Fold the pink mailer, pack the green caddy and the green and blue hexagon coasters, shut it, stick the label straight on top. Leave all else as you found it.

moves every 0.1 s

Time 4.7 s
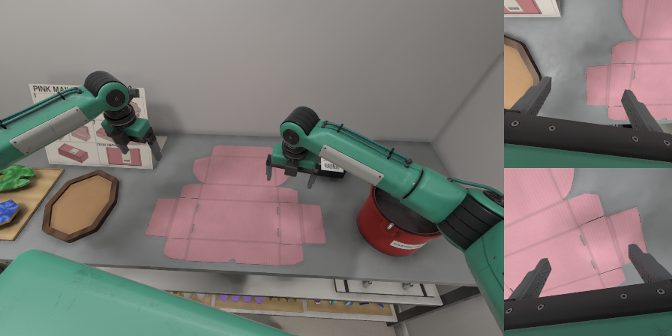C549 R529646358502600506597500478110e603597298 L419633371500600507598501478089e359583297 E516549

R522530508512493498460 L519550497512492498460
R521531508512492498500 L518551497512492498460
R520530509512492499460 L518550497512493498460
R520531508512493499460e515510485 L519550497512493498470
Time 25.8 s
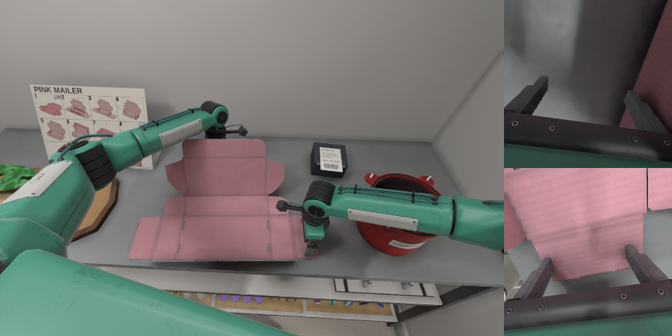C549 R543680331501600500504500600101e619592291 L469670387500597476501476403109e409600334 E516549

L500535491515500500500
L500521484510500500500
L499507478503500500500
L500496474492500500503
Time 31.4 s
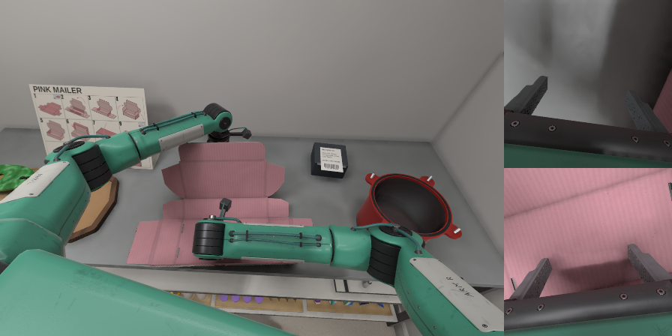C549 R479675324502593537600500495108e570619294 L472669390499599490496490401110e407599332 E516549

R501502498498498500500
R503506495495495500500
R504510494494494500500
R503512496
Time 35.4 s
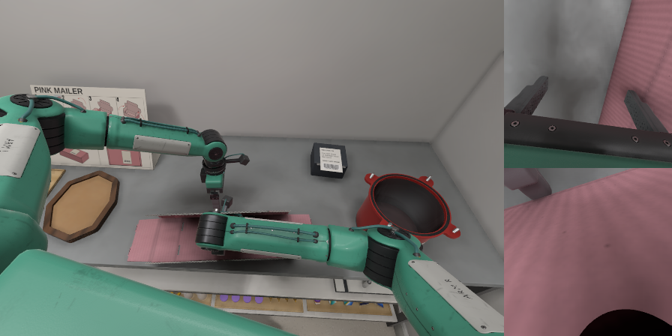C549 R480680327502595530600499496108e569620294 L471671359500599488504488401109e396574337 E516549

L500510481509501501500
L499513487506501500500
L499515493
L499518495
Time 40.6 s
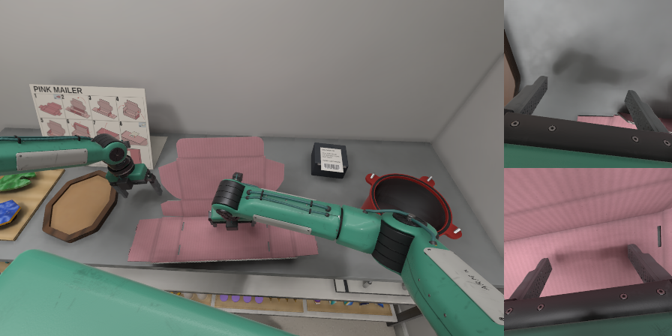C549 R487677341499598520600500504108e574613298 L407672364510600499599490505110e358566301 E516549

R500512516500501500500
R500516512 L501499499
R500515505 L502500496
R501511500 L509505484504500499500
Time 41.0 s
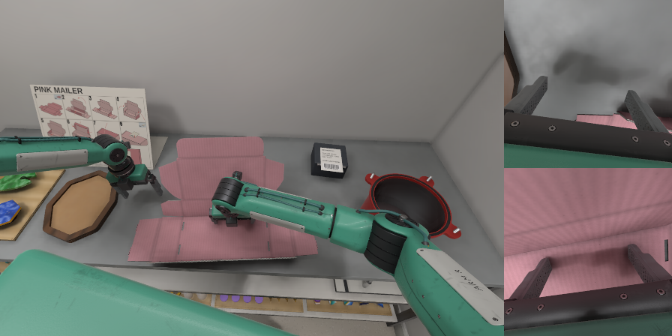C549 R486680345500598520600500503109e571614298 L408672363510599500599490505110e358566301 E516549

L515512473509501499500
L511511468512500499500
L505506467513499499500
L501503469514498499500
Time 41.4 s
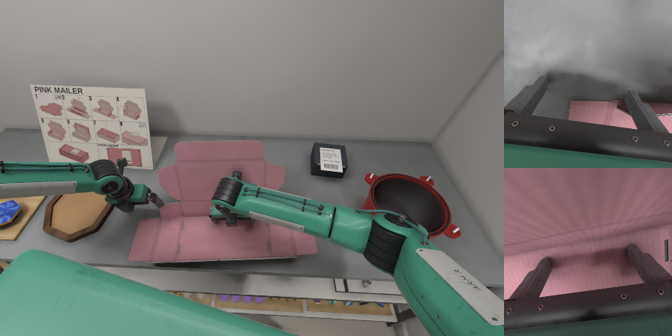C549 R486680346500598520600499503109e571614298 L412675350512598518599487504110e353565293 E516549

L503504471516498500500
L510504473515499502500
L517504473511499503500
L525505478506500505500
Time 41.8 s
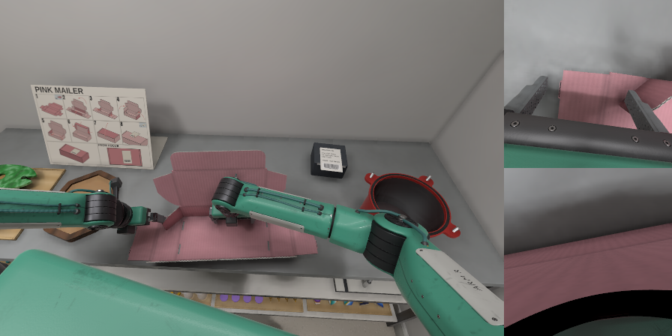C549 R486680346500598521600499503109e571614299 L417675339511592537599486504109e350565286 E516549

L531505484502500508500e514515528
L536507492499500510500e522520541
L536510502498500511500e528525546
L532509510499500510500e529523543
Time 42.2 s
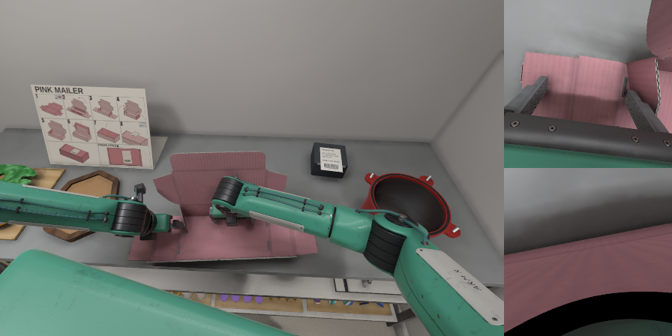C549 R486680346500598520600499503109e571614298 L431678337502593536600496504110e356571299 E516549

L526502514501500506500e524515532
L521499518503500503500e519509524
L516499520503500501500
L509500514502500501500
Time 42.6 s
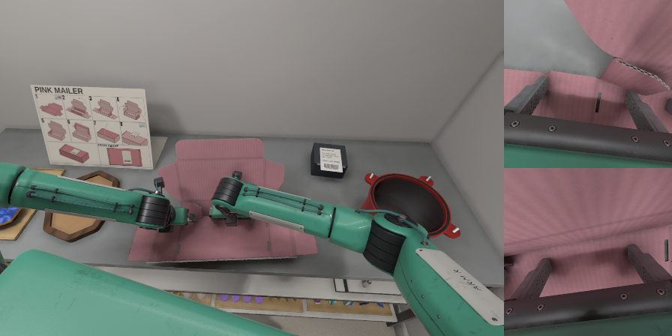C549 R486680346500598520600499503109e571614298 L439678344498592539600500504110e364576309 E516549

L501499503
L487496486
L475492473
L471485467498500500500
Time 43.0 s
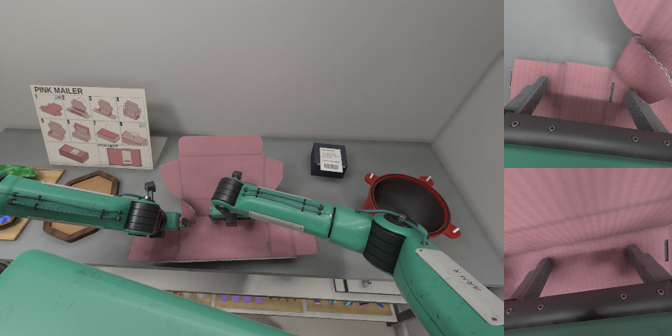C549 R486680345500598520600499503109e570614298 L432676337498592539600501504110e360575304 E516549

L471476468494500500500
L473468470490500500500
L475464469488500499500
L479475459486500498500
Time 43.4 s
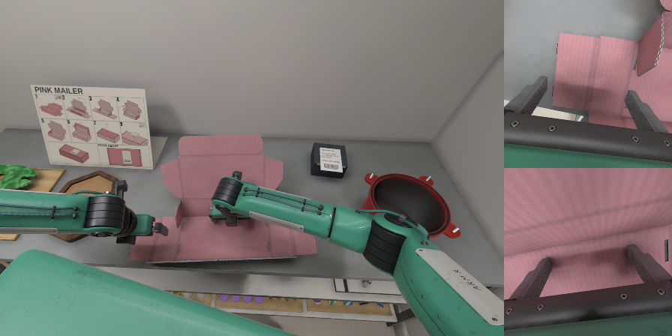C549 R486680346500598520600499503109e571614298 L422662323499597525600500504110e349563285 E516549

L482490449485500498500
L484499444484501497500
L486506445486501497500e491488467
L490523461494500498500
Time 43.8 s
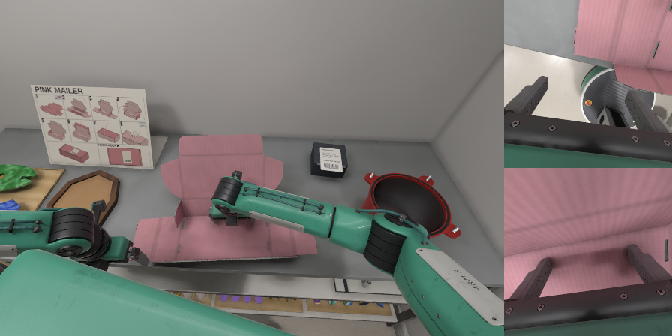C549 R486680346500598520600499503109e571614299 L416663301504600506600496503110e344556269 E516549

L495538480503500499500
L498539500506500500500
L500530516506500500500
L500515529
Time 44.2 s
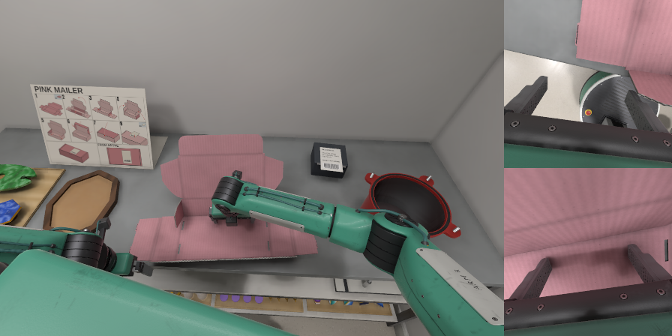C549 R486680346500598520600499503109e571614298 L415678303504599514600495503110e346561277 E516549

L500503535
L505497537499500500500
L511496535497500500500
L520497530495500501500
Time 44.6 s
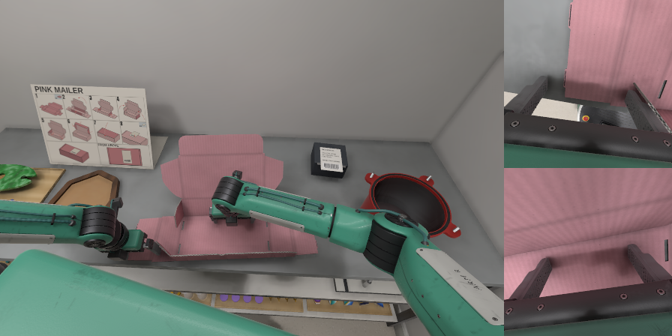C549 R486680346500598520600499503109e571614299 L417677318504599511600495503110e349564284 E516549

L528499523493499502500
L535502514491499502500
L537503506491500503500
L533503497493500502500
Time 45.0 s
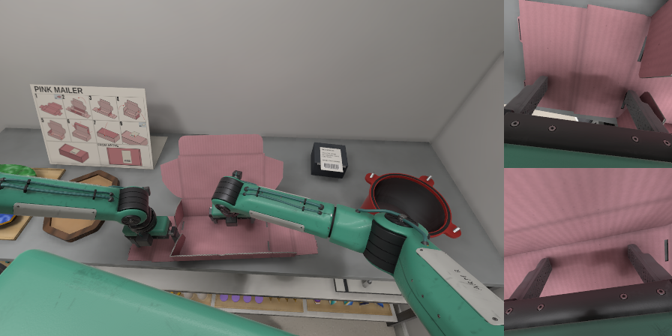C549 R486680345500598520600499503109e571614298 L431678323501600498600499503110e357571300 E516549

L528502489496500501500e518510524
L523502482498500501500
L518502481
L510502487
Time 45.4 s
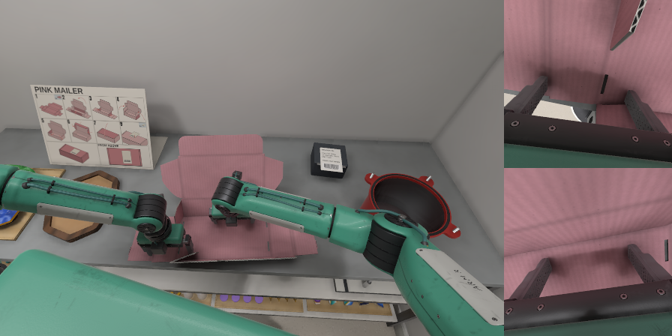C549 R486680346500598520600499503109e571614298 L440679316499600496600501503110e363575308 E516549

L502499497
L488494511
L476489523
L471482526
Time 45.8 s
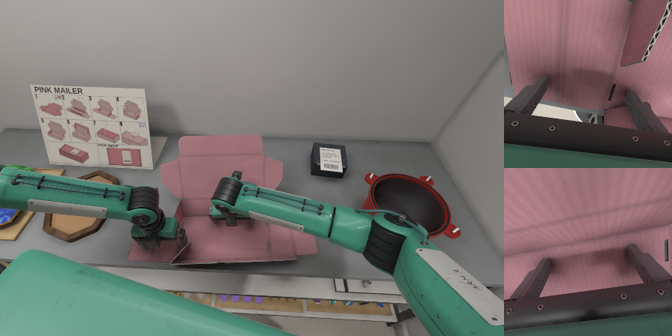C549 R486680346500598520600499503109e570614298 L433676322500600496600501504110e360573305 E516549

L471474523
L473464518
L476461512
L486474505
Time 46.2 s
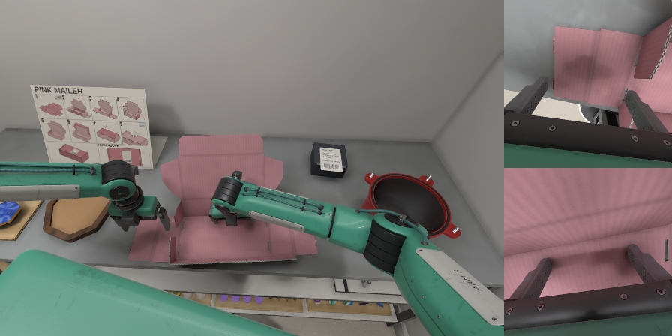C549 R486680346500598520600499503109e571614298 L423662329500600496600500504110e353564293 E516549

L496491501
hold
hold
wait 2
L500500500
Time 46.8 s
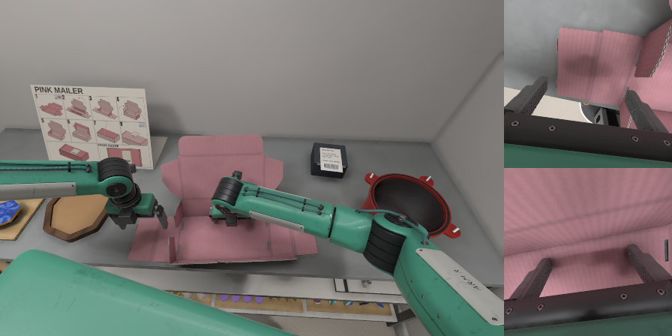C549 R486680346500598520600499503109e571614298 L422661329500600496600500503110e352564291 E516549

hold
hold
hold
R503491493500500501500e507496502
R505471485499500501500e514490505 L503499500500502500500
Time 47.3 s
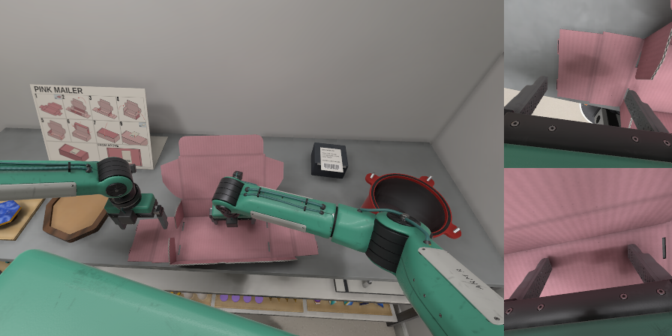C549 R487677343500598519600499503108e572614298 L422662328500600495600500503110e352564290 E516549

R507455479498500501500e518487506 L513493498502513500500
R512454474496500500500e519488505 L525486496504526500500
R522461476495500500500e525490501 L530484495504532501500e510501519
R533470482495500501500e533491497 L532486497504532501500e513501523
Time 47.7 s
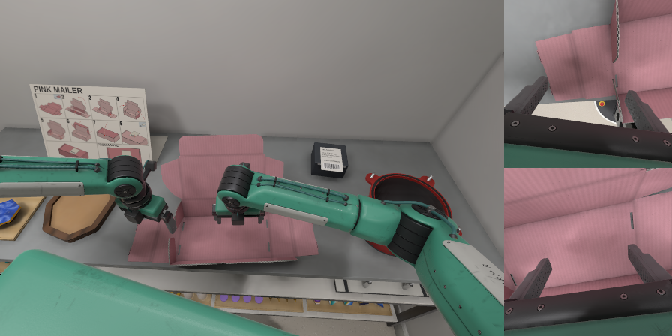C549 R496659333499599513600501503108e585608299 L434656328499600501592502461110e356564298 E516549

R543483490496500501500 L533490499503532501500e515503526
R549493495497500501500 L535493499502533500500e518504528
R552497498497500501500 L536497500501533501500
R552497499496500501500 L538500501501532501500
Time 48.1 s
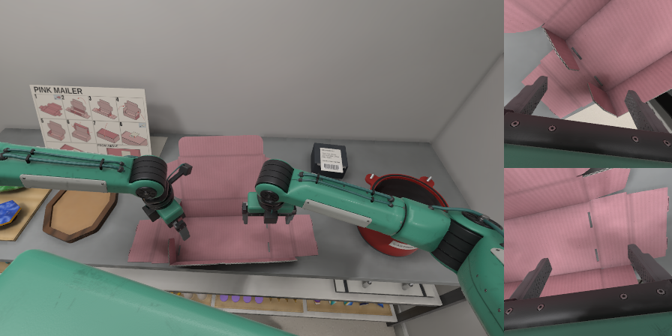C549 R514657333497600509600502503108e600606295 L447655328499600504567503426110e362566307 E516549

R552499499496499501500 L540502502500532501500
R551500502497500501500 L540502502500532501500
R549501508497500502500 L539503503500532502500e537503536
R547503514496500504500 L538506502500531502500e539503534
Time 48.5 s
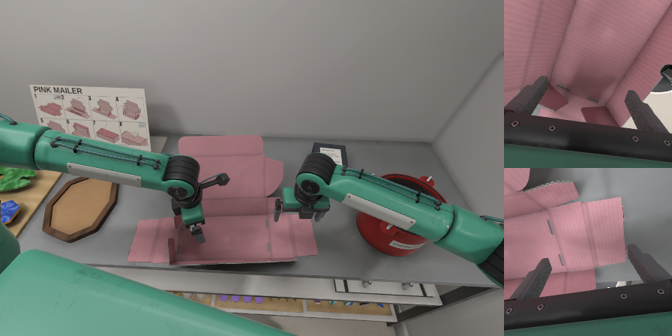C549 R535657335494600504600506503108e616604286 L463656330499600504524504403110e376568323 E516549

R541504523496500504500 L532519502500524501500e535508527
R533505532497500504500 L524533502500516500500e530516519
R519504541498500503500 L514543502500508500500
R506503547499500502500 L507544501
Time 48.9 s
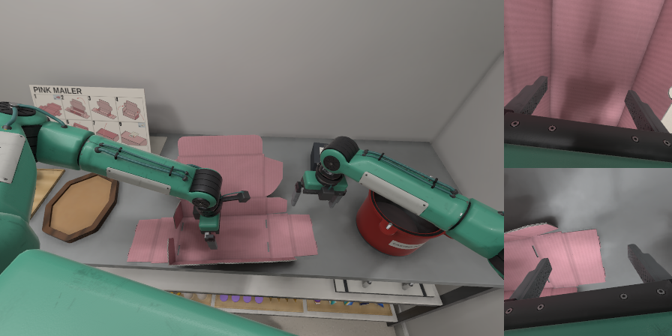C549 R546660353488599499599512503108e617601287 L472673331499600504504504400110e390577332 E516549

R498502549e472493526 L503529499
R497502545e471492525
R498500528501500500500 L500499499
hold
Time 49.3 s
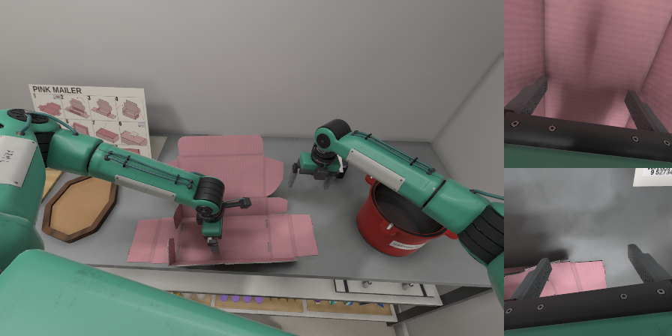C549 R546660366488599498599512503108e610599293 L473676331499600504504504400110e391579332 E516549

R500499500
hold
hold
hold
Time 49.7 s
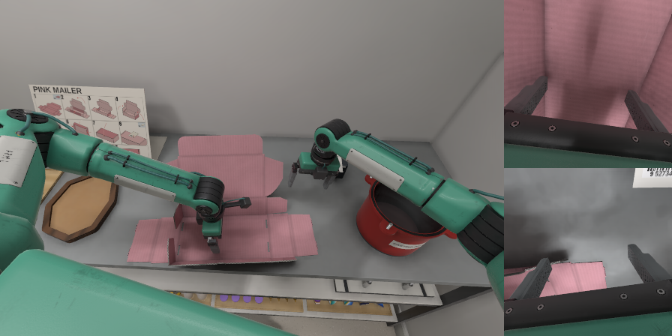C549 R546660366488599499599512503108e609599293 L472675331499600504504504400110e391579332 E516549

hold
R500499499
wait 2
R497521499 L500507499
R494541496 L500514499
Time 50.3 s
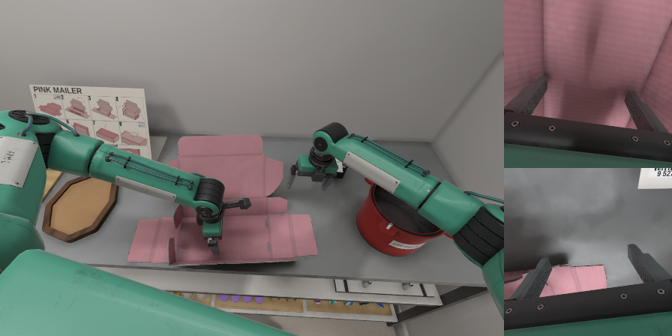C549 R545666367488599499599512503108e608600293 L472678331499600504504504400110e391579332 E516549

R494540487502500500500 L500516499
R498525480506500501500 L501514498
R501512473509501501500e523510478 L501513498
R502505469512501501500
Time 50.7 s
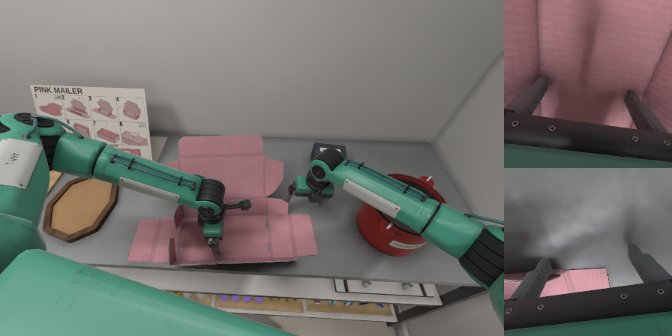C549 R544676358487599509599513503108e612608287 L473680332499600501504501400109e392581332 E516549

R500501472514502501500
R497501473515502501500
R490500473514501500500
R483499473511501499500 L500511499
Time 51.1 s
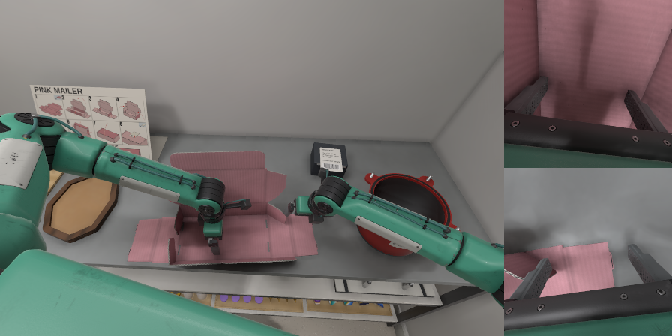C549 R540676345486594531599514503108e622613274 L472680332499600500503500400108e392581333 E516549

R476500478506501496500
R471502483502500494500
R467504492499500492500e470507521
R467506500498500491500e464505526
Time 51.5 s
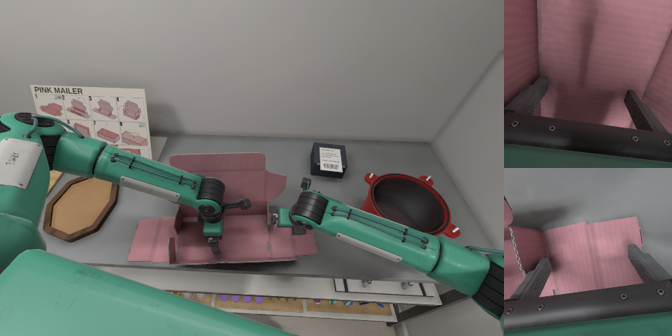C549 R528677341493594532600506503108e615616278 L472680332499600500503500400109e392581333 E516549

R470505507499500493500e465503524
R475501511501500496500
R480500515503500498500
R484500517503500499500
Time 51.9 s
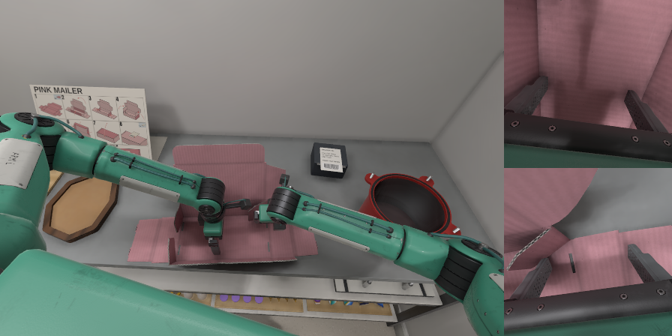C549 R518678346499594534600500503108e603617285 L473680332499600499503499400109e392581333 E516549

R491500511502500500500
R499498502
R513495487
R526491475
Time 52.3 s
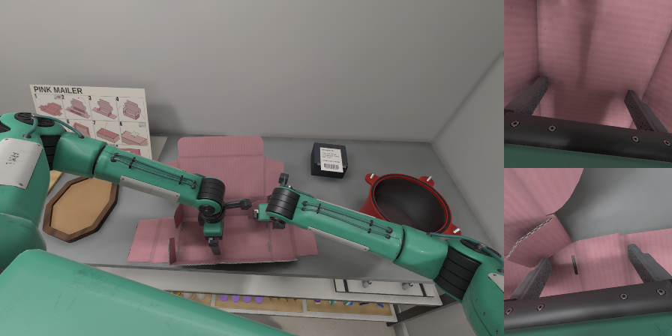C549 R520677344499594535600500504108e603617285 L473680332500600499503499400109e393581332 E516549

R532484470498500500500e535491485
R531475471495500500500
R529466472491500500500
R527463471487500500500
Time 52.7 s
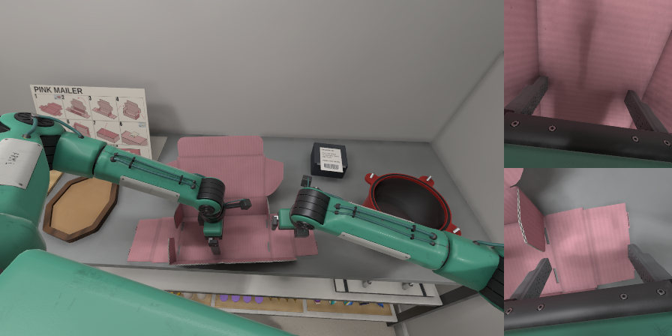C549 R533665332498596527600501503108e617612280 L473680332499600500503500400109e392581333 E516549

R524472463485500500500
R521486452484499501500e524491484
R519496445484499502500e524495479
R518502446486500502500
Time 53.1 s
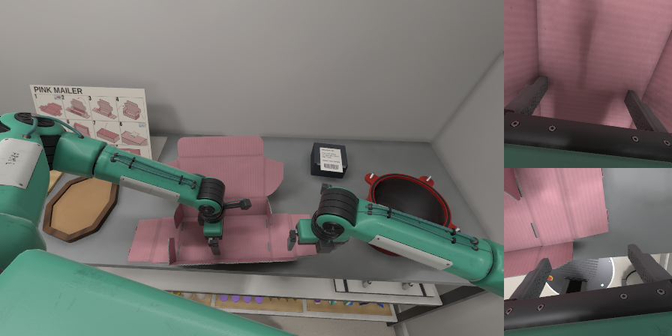C549 R542660312496600505600504504108e627608273 L473680332499600500503500400109e392581333 E516549

R513520460494500502500
R507536478502500502500
R503539498505501501500
R501532514506501500500
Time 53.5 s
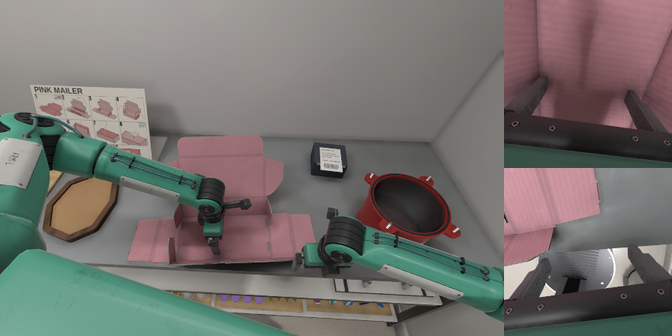C549 R544673306494600507600506503108e632613263 L472680332499600500503500400109e392581333 E516549

R499518526
R498505534
R495501537499500499500e484496525
R490503535496500497500
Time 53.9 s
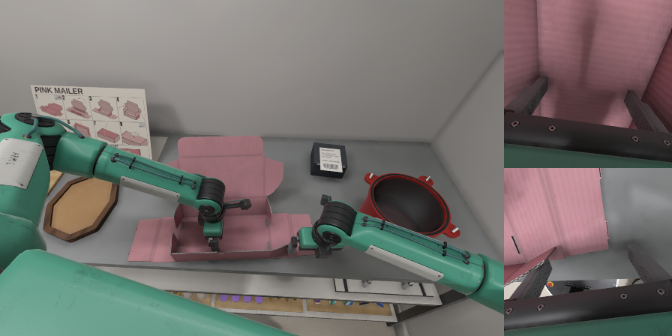C549 R542675320492599508600507504108e628613268 L472680332499600500503500400109e392581333 E516549

R481504530494500496500
R472502523493501497500
R467501513493500497500
R466501504492500496500
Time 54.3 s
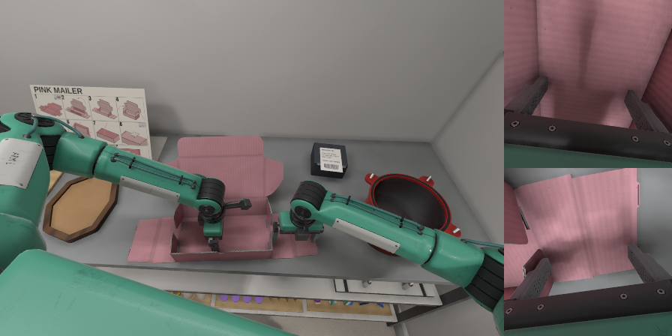C549 R530677328497600497600503504108e613615280 L473680332499600499503500400109e392581333 E516549

R468502495493500497500
R473501488495500498500
R479501482e485505506
R483501481e491504502
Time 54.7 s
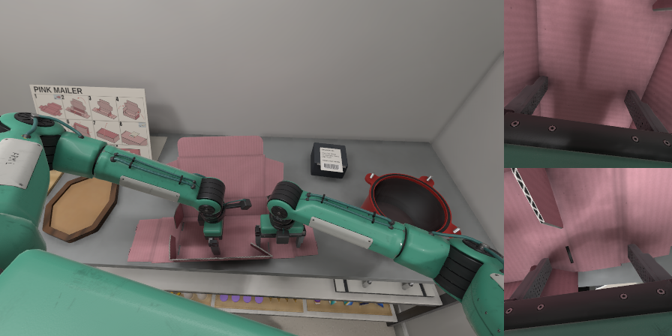C549 R520677322500600491600500504108e603617285 L473680332500600499503499400109e392581333 E516549

R490500487
R499499497
R512495512
R524490525
